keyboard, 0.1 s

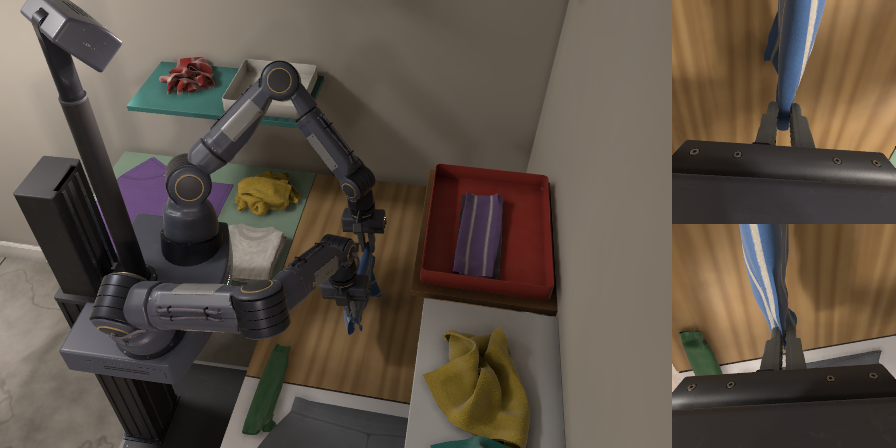R 14 1243 959, 15 99 0, 97 -14 -22, 4. L 62 1243 1179, 13 99 -7, -97 14 22, 13. Base. Camera 2154, -1 70 72, 100 2 0

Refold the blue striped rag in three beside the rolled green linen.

L> x5
